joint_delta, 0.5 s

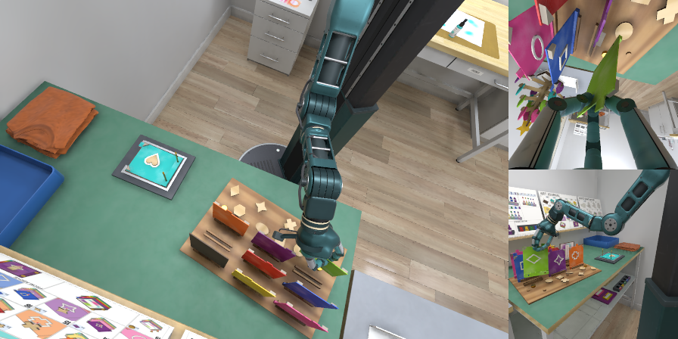R joints -66 30 83 7 -68 -136, 225 549 200, -42 39 -82, -79 -60 12, 0, tips 0 -9 152, 5 3 152, -6 3 151. Torso joints 834. Base. Camera 527 558 863, -25 -39 -89, -95 26 15

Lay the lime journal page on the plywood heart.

R664376669638363569532t500528481i472480474m527481475 B500500500
